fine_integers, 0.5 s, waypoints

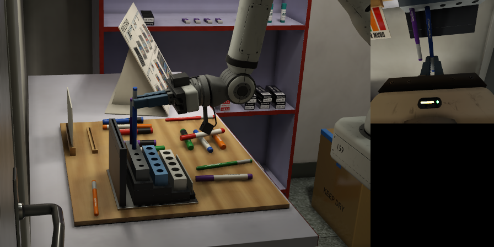R 626 -126 204, 99 -2 -14, 2 100 0, 9. Base. Camera 865 1089 630, -26 -90 -36, -97 26 4
62585,-12609,20398,196,17095,-169,866,0,0,0

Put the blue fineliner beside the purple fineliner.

62571,-12645,16901,201,17097,-172,2410,33,-10,9
